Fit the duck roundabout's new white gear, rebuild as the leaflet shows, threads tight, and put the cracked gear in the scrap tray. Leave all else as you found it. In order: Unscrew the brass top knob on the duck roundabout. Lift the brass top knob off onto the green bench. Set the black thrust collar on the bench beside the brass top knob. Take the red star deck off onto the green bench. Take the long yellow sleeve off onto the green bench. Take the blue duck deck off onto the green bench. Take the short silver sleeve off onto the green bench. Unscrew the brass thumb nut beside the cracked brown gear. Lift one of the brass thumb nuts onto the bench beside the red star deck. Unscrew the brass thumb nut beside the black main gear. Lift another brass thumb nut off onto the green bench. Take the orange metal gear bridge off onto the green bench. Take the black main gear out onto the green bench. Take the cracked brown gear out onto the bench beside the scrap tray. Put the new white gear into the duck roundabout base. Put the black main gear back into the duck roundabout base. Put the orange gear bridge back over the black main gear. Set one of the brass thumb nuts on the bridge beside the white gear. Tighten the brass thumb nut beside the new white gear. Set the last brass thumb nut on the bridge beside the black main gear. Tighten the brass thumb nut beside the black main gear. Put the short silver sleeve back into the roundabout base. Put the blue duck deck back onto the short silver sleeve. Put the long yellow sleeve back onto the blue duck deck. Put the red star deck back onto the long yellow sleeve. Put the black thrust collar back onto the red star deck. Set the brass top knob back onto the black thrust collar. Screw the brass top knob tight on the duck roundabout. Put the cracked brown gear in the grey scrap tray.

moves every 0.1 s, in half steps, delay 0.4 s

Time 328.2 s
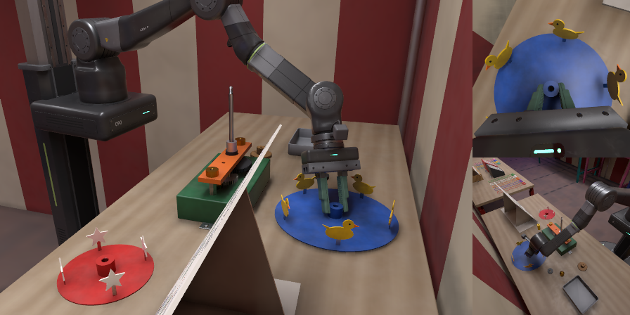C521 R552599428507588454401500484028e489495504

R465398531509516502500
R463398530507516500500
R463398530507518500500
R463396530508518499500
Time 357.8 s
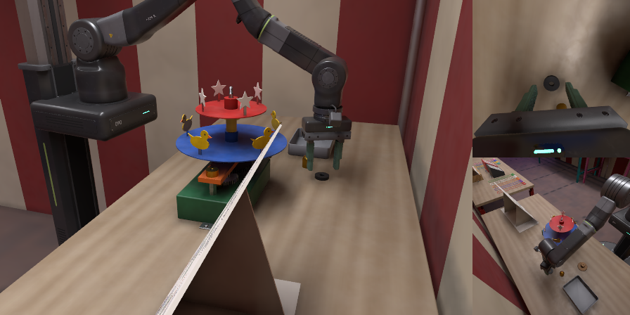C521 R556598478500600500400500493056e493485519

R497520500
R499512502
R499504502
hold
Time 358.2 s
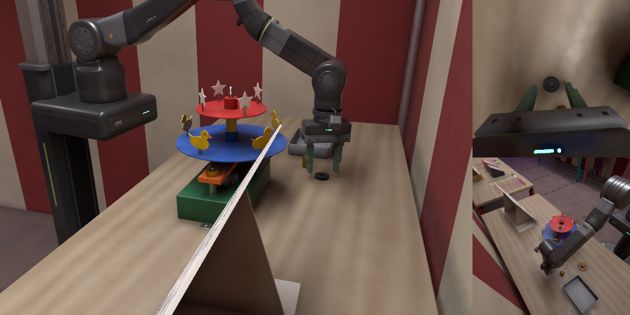C521 R556601478500600500400500493056e494487518

hold
hold
hold
R498496499
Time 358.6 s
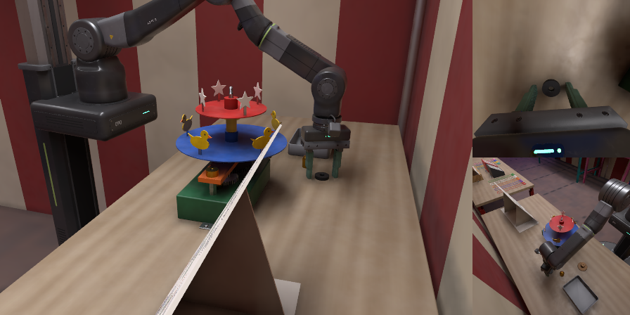C521 R556604478500600500400500493056e494489518

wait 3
R499498502500500500460
R499498502500500500460
R499498502500500500460
R498500499500500500460
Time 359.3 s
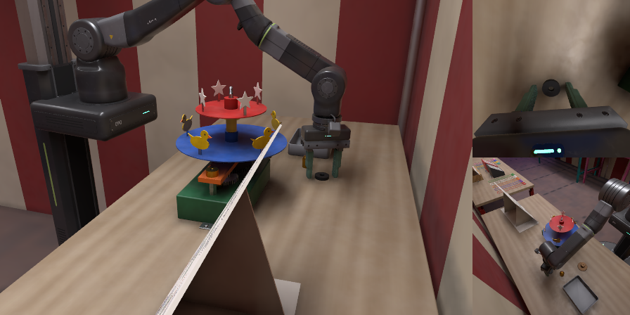C521 R556604478500600500400500493056e494489518

R498500499500500500490
R497498500500500500490
R499496502500500500490
R499492502
R497480500
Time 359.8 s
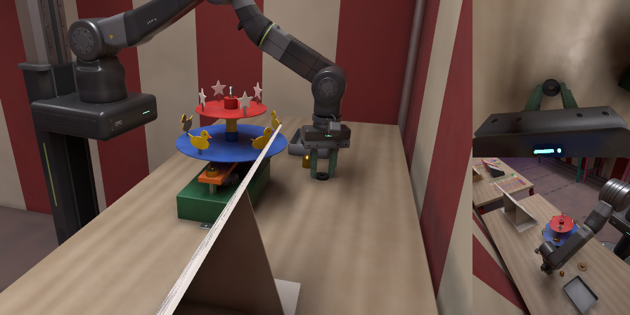C521 R556604478500600500400500493035e494489518

R497464500
R491442498498506499500
R480422497497514500500
R469408495497520500500
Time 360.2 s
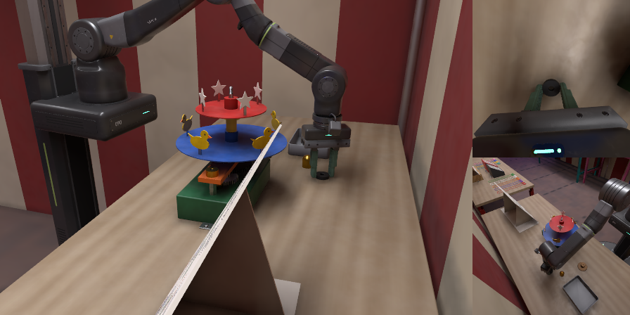C521 R556602478500600500400500493035e494487518

R465402494496524502500
R462400494494524501500
R462402494494524501500
R460402493493520502500
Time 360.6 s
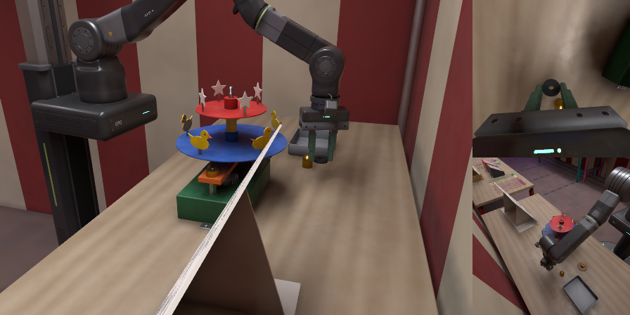C521 R553587477500600498400500502035e488475520

R459402492490514503500
R455404494490508503500
R453404493488502503500
R448408489488498503500
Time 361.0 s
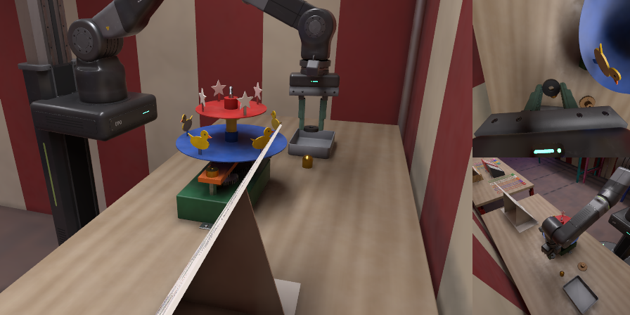C521 R545566476499600494402500519035e479459522

R442414487490494503500
R430426480493490502500
R420442473500484500500
R411464469508480499500
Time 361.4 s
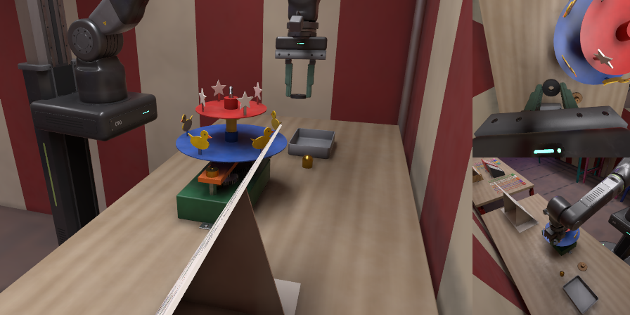C521 R535546474497599486402500522035e467446527

R407486464514478501500
R410502463517478500500
R415510464517478500500
R430516473516482499500
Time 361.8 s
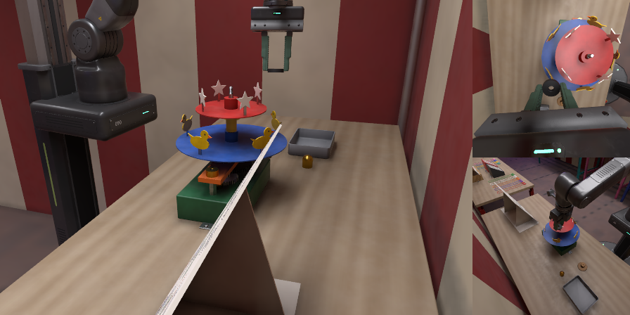C521 R519534469499599485401501511035e453435527

R455524484512490501500
R478522493504496501500
R491512498502498501500
hold
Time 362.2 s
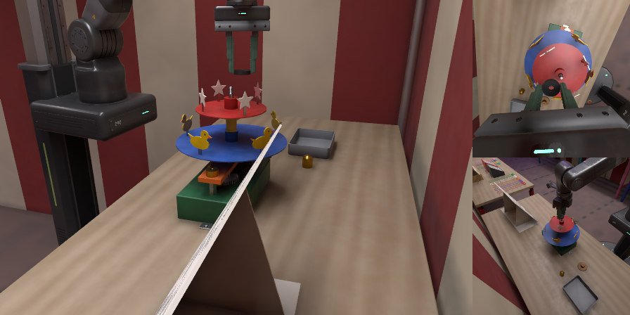C521 R502536461501600498400501495035e445433521

hold
hold
hold
hold
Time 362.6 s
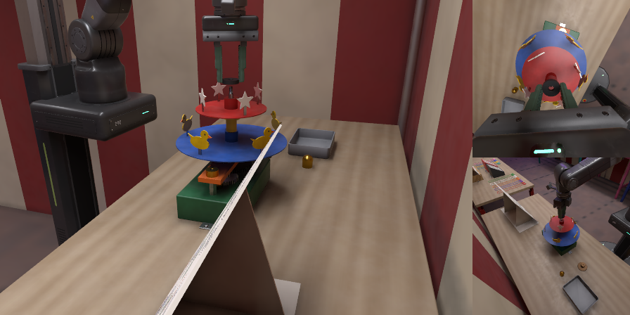C521 R499539460500600500400500493035e445433519

R499498504
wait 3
R499502502
R499506502
R499512502
R497518500
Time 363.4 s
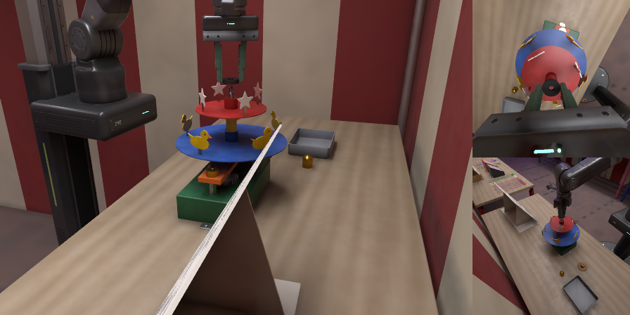C521 R499539460500600500400500493035e445433520

R497522500
R499522502
R499520502498500499500
R498520503
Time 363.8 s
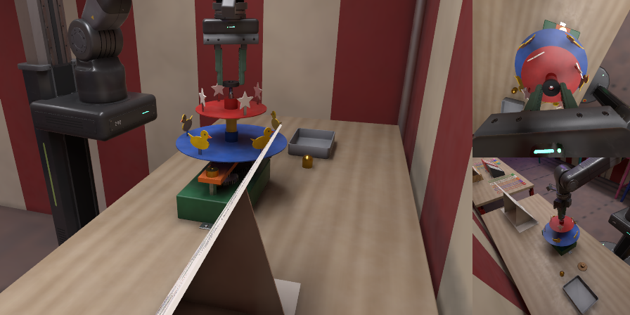C521 R499542460500600500400500493035e446434519

R498512503
hold
R499500502
hold
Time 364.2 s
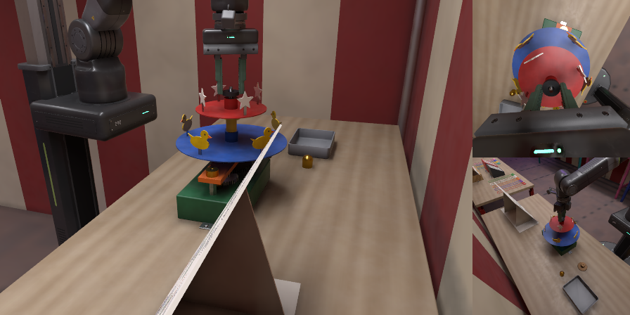C521 R499546460500600500400500493035e448435518

R499500502500500500521
hold
hold
hold
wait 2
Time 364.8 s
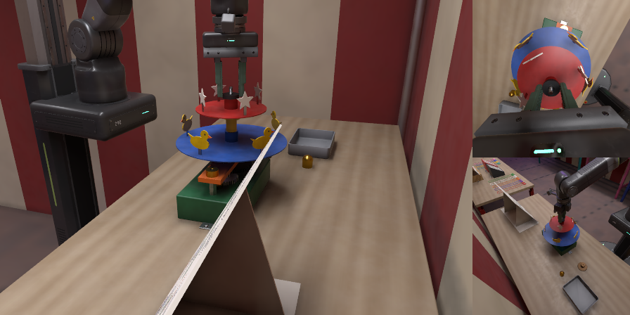C521 R499547460500600500400500493036e448436518

R499494502
R499474502
R500454503
R504446511500498500500
R513450520503492500494
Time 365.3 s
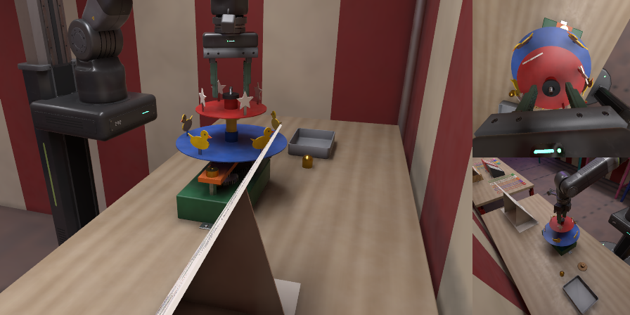C521 R499547460500600500400500493056e448436518

R531460543506484502500
R550474564509480502500
R563486579509480502500
R566498582509482502500
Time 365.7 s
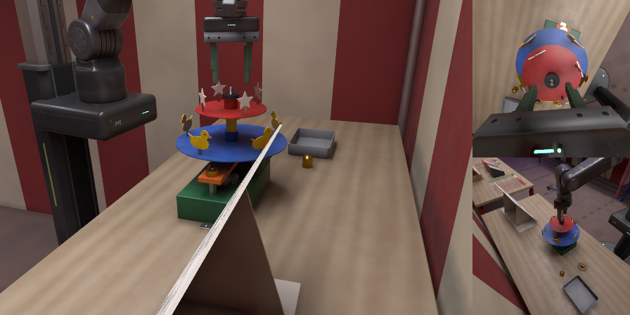C521 R500537462500600500400500491056e445433521

R564522578507494500500
R564546568506506499500
R560566554503514500500
R555580543500518500500
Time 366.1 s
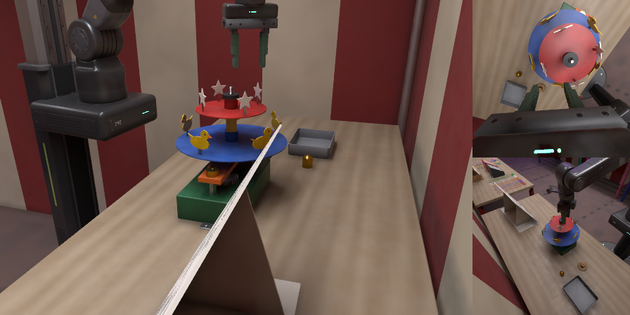C521 R513534477498600506403500477050e450434526

R551586535498512499500
R551588528497502498500
R550590520497492498500
R549592514494484498500
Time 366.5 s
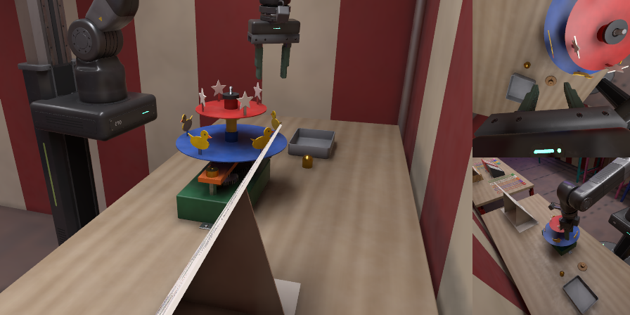C521 R526547489498600508401499485050e461440528

R549594511494478498500
R549592511494476498500
R548590509494476495500
R544586508494478495500
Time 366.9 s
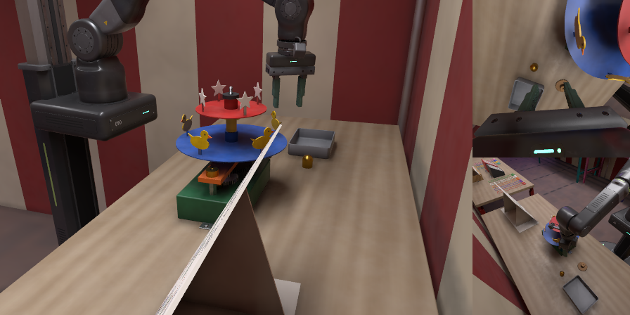C521 R537566494498600506402500481050e474452529

R531570505495484496500
R519550504497490498500
R509524502
hold
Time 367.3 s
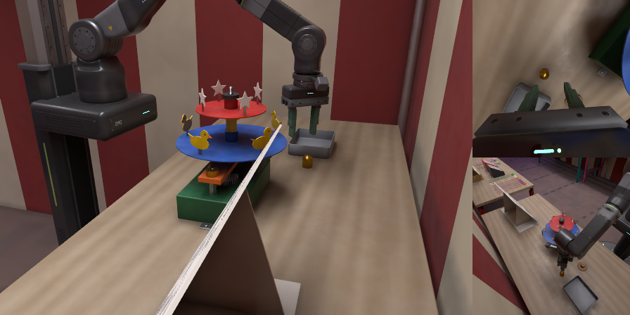C521 R547586496499600501407500464050e486467529

R498498499500500500500
hold
hold
R497498500
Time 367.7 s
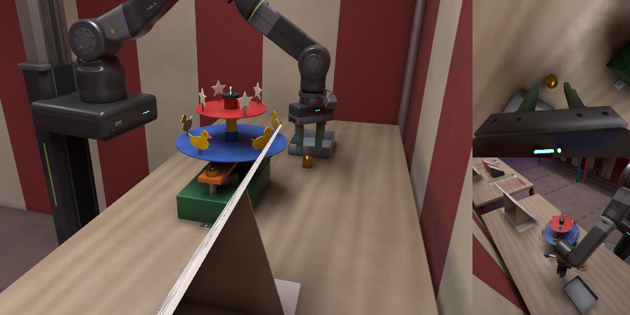C521 R550593496500600500408500460050e490472529

hold
hold
R497498498
hold
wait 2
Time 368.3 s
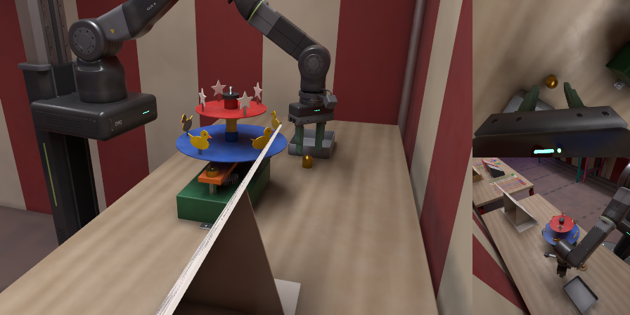C521 R550593496500600500408500460050e490472529

R497512500
R496526502
R499534502
R499532502
R497532500
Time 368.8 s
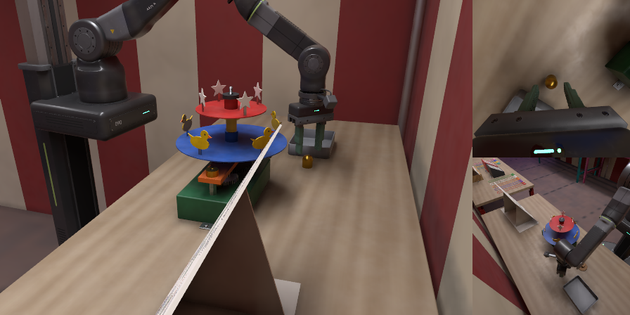C521 R550593496500600500408500460050e490473529

R497526500
R500514500
hold
hold
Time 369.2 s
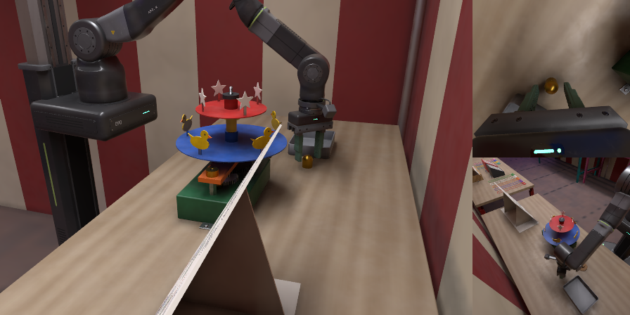C521 R550601496500600500408500460050e492477528

R497498500
R497498500500500500460
R498498499500500500460
R498498499500500500460
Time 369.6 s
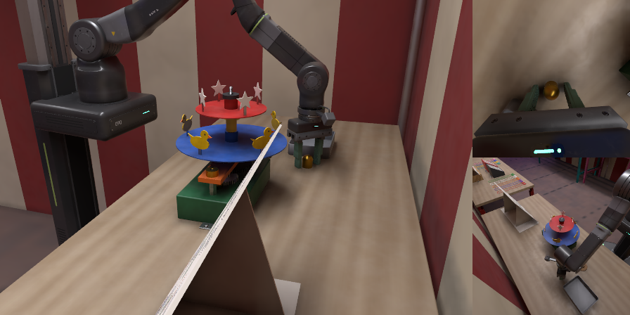C521 R550603496500600500408500460050e493479528

hold
R497498500501500498463
hold
R499498502500500500500
R499494502
R500486500
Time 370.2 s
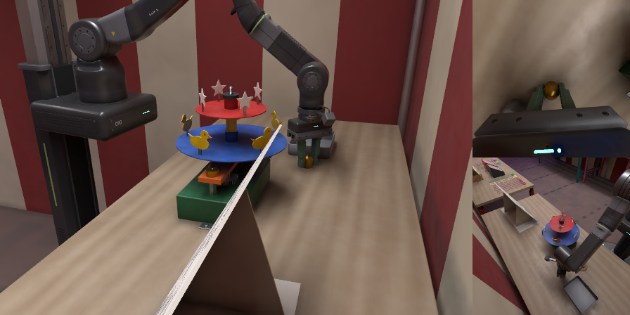C521 R550603496500600500408500460029e493479528

R498468499
R494452498
R488428493
R478412489500498500500
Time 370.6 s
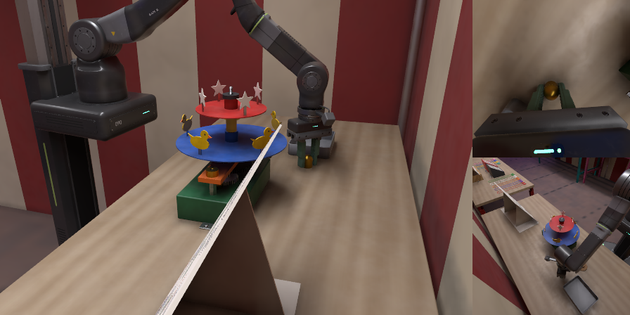C521 R550603496500600500408500460029e493478528

R472400484
R468400483502498501500
R469398482
R467400481502498501500
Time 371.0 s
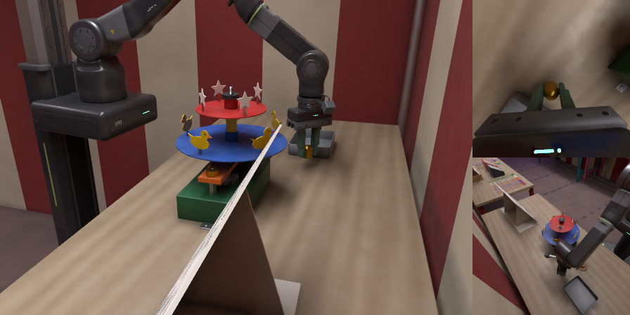C521 R548591495500600500408500460029e487468529

R465400479500496500500
R461404476496494499500
R454406471494494498500
R452410467492492497500
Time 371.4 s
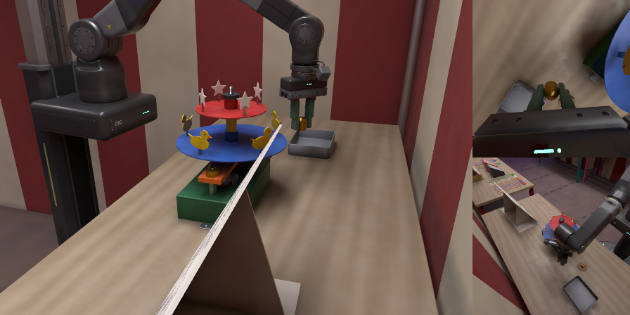C521 R542570491500600501409500459029e476454528

R446414462491488496500
R443420460489486494500
R435432454491486496500
R426450448496484499500
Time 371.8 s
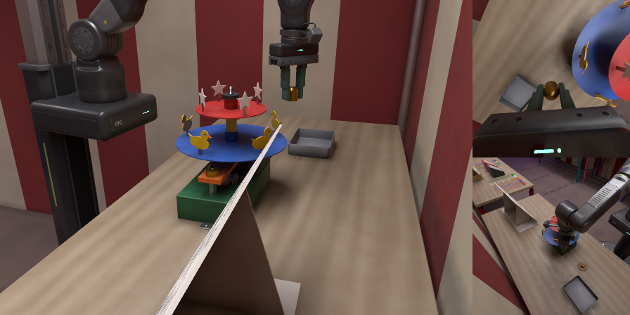C521 R534550486501600498411500455029e464442529

R418474442503482502500
R417492441506480505500
R421506442510480507500
R428514449508484509500
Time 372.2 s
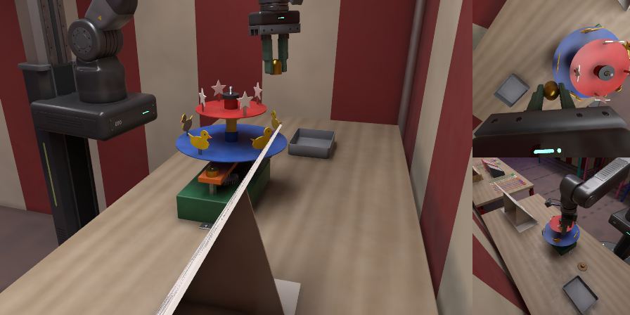C521 R521535476505599492416500446029e450433529

R449524465505488506500
R469526482502494504500
R486516495502498501500
hold
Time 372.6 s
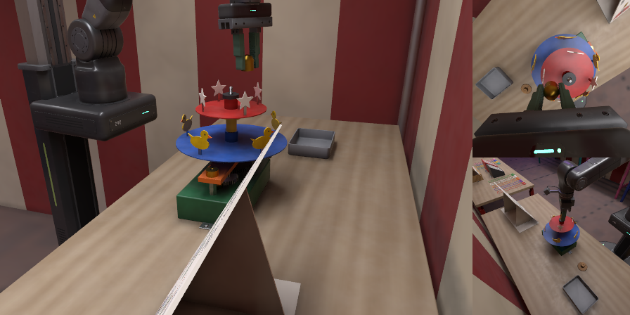C521 R504534464503600498425501434029e444432522

R499498502500500500500
hold
hold
hold
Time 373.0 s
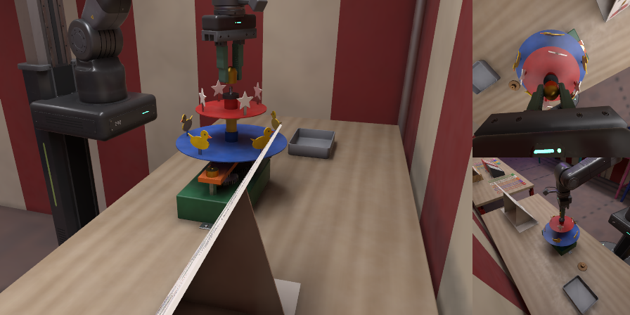C521 R499539460500600500427500431029e445433520

R500498503
hold
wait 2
R499500502
R498502503
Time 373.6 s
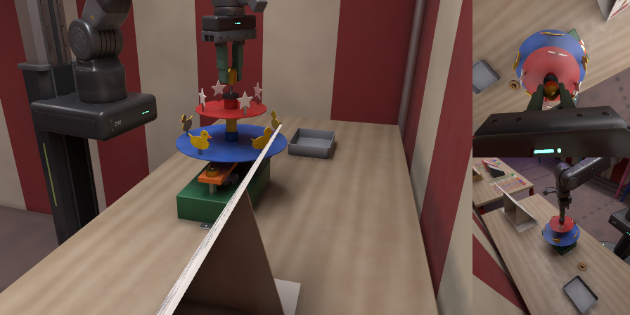C521 R499539460500600500427500431029e445433520

R498510503
R499514502
R499518502
R499516502
hold
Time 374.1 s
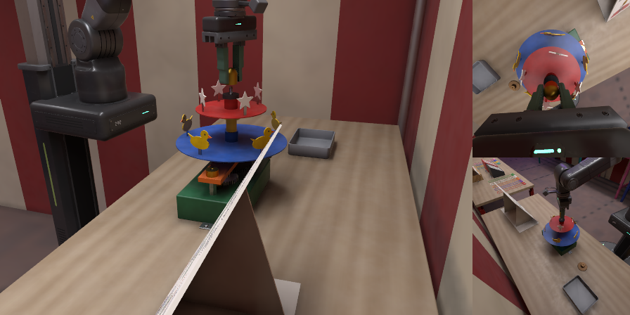C521 R499539460500600500427500431029e445434519

R498502503
hold
hold
R498502503500546500500
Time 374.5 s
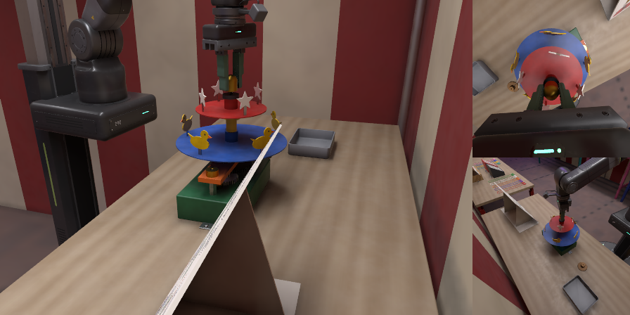C521 R499543460500600500427500431029e447435518

R498502503500592500500
R498502503500612500500
R498502503500614500500
R498502503500616500500
R498502503500616500500
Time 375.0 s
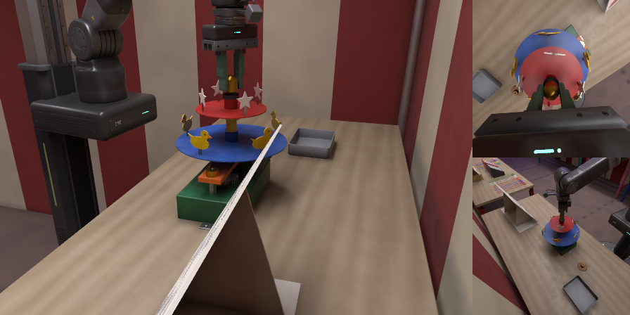C521 R499543460500600500409500458029e447435518

R498502503500616500500
R498502503500614500500
R499502502500614500500
R499502502500616500500
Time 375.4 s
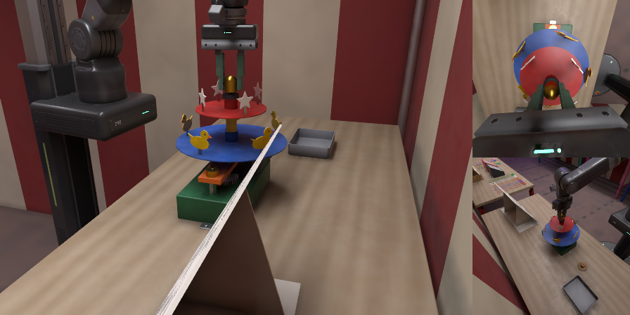C521 R499543460500600500408500539029e447435518

R499502502500616500500
R499502502500614500500
R499502502500614500500
R499502502500616500500
